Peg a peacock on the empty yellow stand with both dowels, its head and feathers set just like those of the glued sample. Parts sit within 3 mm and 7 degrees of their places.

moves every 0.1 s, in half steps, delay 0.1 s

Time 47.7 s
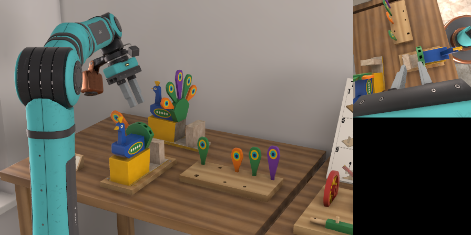C520 R475636655536591479449500414030

R623522468511500518500
R623522466511500518500
R621522466513500518500
R621524466513500518500
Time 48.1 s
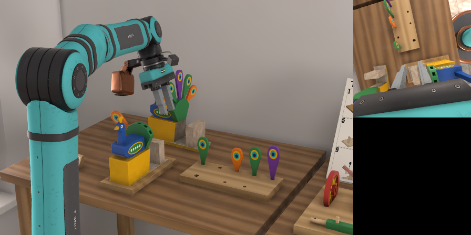C520 R497640650524596486449500414030

R621526468511498518500
R619530468511498518500
R619532468511500518500
R617536468511500516500
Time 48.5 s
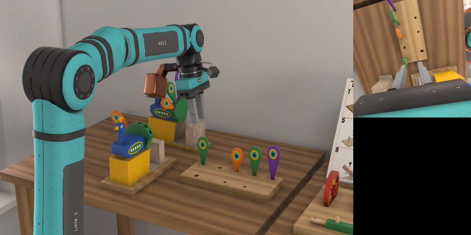C520 R519646644512599493450500414030

R615542468511500516500
R603556471510500514500
R585566475508500512500
R553578484
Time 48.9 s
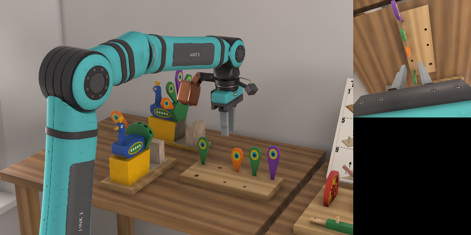C520 R538656640501600499450500414030

R524580493502500502500
R504572498
R498558500
R496534498
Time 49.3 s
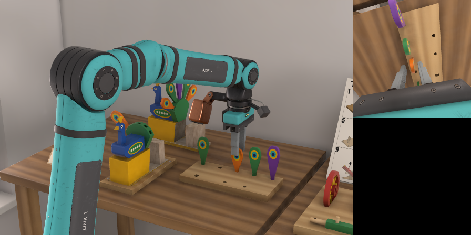C520 R541669639500600500450500414030

hold
hold
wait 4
R496496502
R494496502
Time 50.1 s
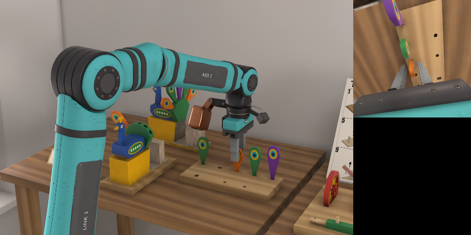C520 R541671639500600500450500414030

hold
hold
hold
R498498498500500500470
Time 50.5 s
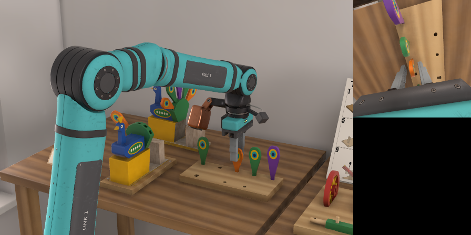C520 R541671639500600500450500414030

hold
hold
hold
hold
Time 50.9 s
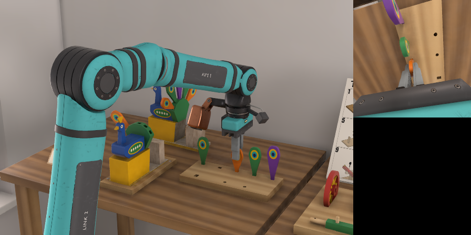C520 R541671639500600500450500414007

hold
R498482500
R496464500
R488446498504500504500
R474438495508500512500
R446436492517500529500
